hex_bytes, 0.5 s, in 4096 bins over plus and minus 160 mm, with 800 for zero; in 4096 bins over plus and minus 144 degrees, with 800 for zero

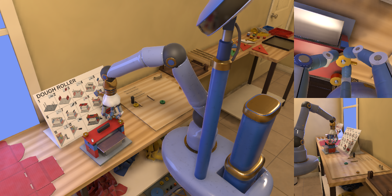R -179 780 935, -1 100 0, 84 0 54, 18, tips 0 -16 145, 16 0 144, -12 15 145. Base. Camera 909, 0 58 82, 100 1 0

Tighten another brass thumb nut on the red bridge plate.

8077FA7FF800800859FCA80D8027FE7FF8227F47F17DD7F4800800800
